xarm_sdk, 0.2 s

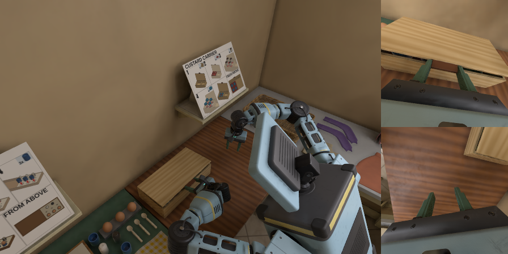R 536 -182 179, 3 2 -100, 90 43 3, 48. L 580 115 107, 88 2 -47, 3 -100 1, 60. Base. Camera 81 684 1141, 51 -57 -65, -74 -67 0
right.set_servo_cartesian([535.8, -182.2, 179.4, 178.0, -0.1, 115.7])
right.set_gripper_position(373)
left.set_servo_cartesian([580.3, 115.4, 106.8, 179.3, -61.7, 2.1])
left.set_gripper_position(464)
base.move(0.0, 0.0, 0.0)

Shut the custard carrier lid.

right.set_servo_cartesian([535.9, -182.9, 179.2, 178.1, -0.1, 115.5])
left.set_servo_cartesian([580.9, 114.8, 102.6, 179.2, -62.4, 1.7])
left.set_gripper_position(440)
base.move(0.0, -0.1, 0.0)
